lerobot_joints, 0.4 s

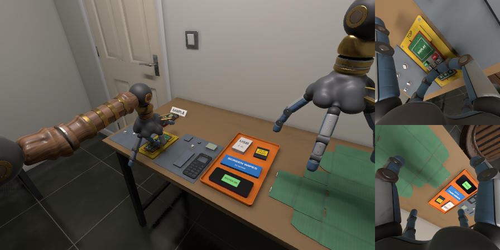R joints 55 76 -109 105 71 -76 -35, 623 -267 1045, 0 0 -100, 0 100 0, 195, tips 0 -110 179, 109 0 179, 0 109 179, -109 0 179. L joints 2 -8 3 102 -8 -82 89, 535 323 828, 20 17 -97, 7 -99 -16, 7, tips 0 13 163, 141 0 162, 0 -13 163, -142 0 161. Torso joints 585. Base. Camera 105 -255 1358, 64 55 -53, 63 -78 -5
{"right_j1.pos": 54.7, "right_j2.pos": 76.5, "right_j3.pos": -109.2, "right_j4.pos": 105.4, "right_j5.pos": 71.2, "right_j6.pos": -75.6, "right_j7.pos": -34.6, "right_grip.pos": 100, "right_thumb_x.pos": 0.0, "right_thumb_y.pos": -109.6, "right_thumb_z.pos": 178.9, "right_index_x.pos": 109.4, "right_index_y.pos": 0.0, "right_index_z.pos": 179.0, "right_middle_x.pos": 0.0, "right_middle_y.pos": 109.4, "right_middle_z.pos": 179.0, "right_ring_x.pos": -109.4, "right_ring_y.pos": 0.0, "right_ring_z.pos": 179.0, "left_j1.pos": 1.7, "left_j2.pos": -7.6, "left_j3.pos": 3.0, "left_j4.pos": 101.7, "left_j5.pos": -8.3, "left_j6.pos": -81.7, "left_j7.pos": 88.8, "left_grip.pos": 3, "left_thumb_x.pos": 0.0, "left_thumb_y.pos": 13.3, "left_thumb_z.pos": 162.9, "left_index_x.pos": 140.9, "left_index_y.pos": 0.0, "left_index_z.pos": 162.1, "left_middle_x.pos": 0.2, "left_middle_y.pos": -12.9, "left_middle_z.pos": 162.8, "left_ring_x.pos": -142.4, "left_ring_y.pos": 0.0, "left_ring_z.pos": 160.8, "t1.pos": 584.8, "forward.pos": 0.0, "left.pos": 0.0, "turn_left.pos": 0.0}

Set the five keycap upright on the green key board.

{"right_j1.pos": 54.6, "right_j2.pos": 76.5, "right_j3.pos": -109.2, "right_j4.pos": 105.4, "right_j5.pos": 71.2, "right_j6.pos": -75.6, "right_j7.pos": -34.6, "right_grip.pos": 100, "right_thumb_x.pos": 0.0, "right_thumb_y.pos": -109.6, "right_thumb_z.pos": 178.9, "right_index_x.pos": 109.4, "right_index_y.pos": 0.0, "right_index_z.pos": 179.0, "right_middle_x.pos": 0.0, "right_middle_y.pos": 109.4, "right_middle_z.pos": 179.0, "right_ring_x.pos": -109.4, "right_ring_y.pos": 0.0, "right_ring_z.pos": 179.0, "left_j1.pos": 1.6, "left_j2.pos": -7.8, "left_j3.pos": 2.8, "left_j4.pos": 101.8, "left_j5.pos": -8.4, "left_j6.pos": -81.6, "left_j7.pos": 89.1, "left_grip.pos": 3, "left_thumb_x.pos": 0.0, "left_thumb_y.pos": 13.1, "left_thumb_z.pos": 161.8, "left_index_x.pos": 143.6, "left_index_y.pos": 0.0, "left_index_z.pos": 159.6, "left_middle_x.pos": 0.2, "left_middle_y.pos": -12.4, "left_middle_z.pos": 162.2, "left_ring_x.pos": -142.4, "left_ring_y.pos": 0.0, "left_ring_z.pos": 160.9, "t1.pos": 584.8, "forward.pos": 0.0, "left.pos": -0.1, "turn_left.pos": 0.0}
